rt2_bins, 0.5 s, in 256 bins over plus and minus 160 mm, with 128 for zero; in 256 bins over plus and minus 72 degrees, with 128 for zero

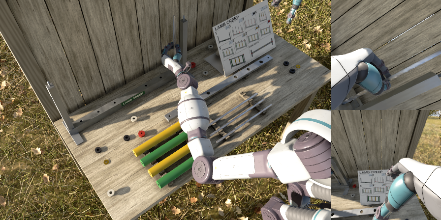R 638 -362 432, 19 42 -89, 91 -42 0, 119, tips 21 -14 152, 30 130 154, 6 130 154. L 966 27 224, 60 -80 3, -80 -60 2, 6, tips 21 -45 153, 33 -72 154, 9 -72 154. Base. Camera -1 826 1326, 49 -36 -80, -63 -78 -4

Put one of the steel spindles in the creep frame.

0 128 128 128 128 128 128 0 128 128 128 128 128 128 128 128 128 128 128 119 128 128 128 255 128 128 128 128 128 128 128 128 128 128 128 128
